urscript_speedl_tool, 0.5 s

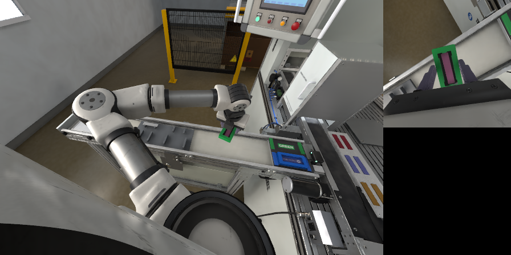R 171 456 382, 17 95 28, 86 0 -52, 55. Base. Head 22 50. Camera 551, 0 77 64, 100 0 0

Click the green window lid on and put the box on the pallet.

speedl(in_tool([0.060, 0.138, 0.031, -0.23, -0.01, 0.69]), a=5)
rq_move(151)
set_base([0.000, 0.000, 0.000])
set_head([0.00, 0.00])
